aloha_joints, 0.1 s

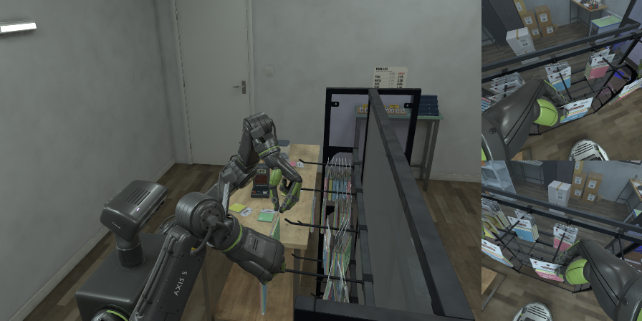R joints 130 36 -66 76 105 -104 66, 421 -132 592, -11 47 -87, 99 -1 -13, 0, tips 16 41 124, 25 52 126, 7 54 125, -10 43 56, -22 42 51. L joints 132 31 -68 73 107 -102 67, 423 95 593, -14 -46 -88, -99 1 15, 0, tips 15 -39 123, 24 -51 126, 7 -51 125, -10 -43 56, -22 -42 51. Torso joints 450. Base. Camera 539 -719 1091, -23 88 -40, 97 24 -4
[2.298, 0.537, -1.190, 1.277, 1.862, -1.782, 1.168, 0.00, 0.015, -0.039, 0.123, 0.024, -0.051, 0.126, 0.007, -0.051, 0.125, -0.010, -0.043, 0.056, -0.022, -0.042, 0.051, 2.275, 0.624, -1.147, 1.326, 1.838, -1.807, 1.145, 0.00, 0.016, 0.041, 0.124, 0.025, 0.052, 0.126, 0.007, 0.054, 0.125, -0.010, 0.043, 0.056, -0.022, 0.042, 0.051, 0.450, 0.000, 0.000, 0.000]

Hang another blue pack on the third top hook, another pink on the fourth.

[2.286, 0.544, -1.218, 1.284, 1.861, -1.739, 1.155, 0.00, 0.015, -0.050, 0.119, 0.023, -0.046, 0.124, 0.006, -0.046, 0.123, -0.010, -0.042, 0.056, -0.021, -0.042, 0.051, 2.252, 0.626, -1.154, 1.321, 1.824, -1.787, 1.126, 0.00, 0.018, 0.054, 0.120, 0.023, 0.045, 0.123, 0.006, 0.049, 0.123, -0.011, 0.042, 0.056, -0.021, 0.042, 0.051, 0.450, 0.000, 0.000, 0.000]
